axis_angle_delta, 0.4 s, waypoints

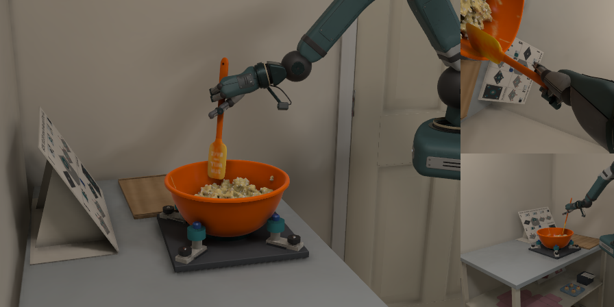R 652 229 302, 88 -23 -40, 30 95 10, 0, tips 65 96 79, 23 47 57, 5 44 52. Base. Camera 29 1611 606, 36 -89 -28, -93 -38 0

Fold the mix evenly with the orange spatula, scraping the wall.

position: -0.3 0.5 -6.7; rotation: 0.84 0.49 -0.21 5.7; thumb: 0.0 0.0 0.1; index: 0.0 0.2 -0.2; middle: 0.0 0.3 -0.1
base: 0.0 0.0 0.0
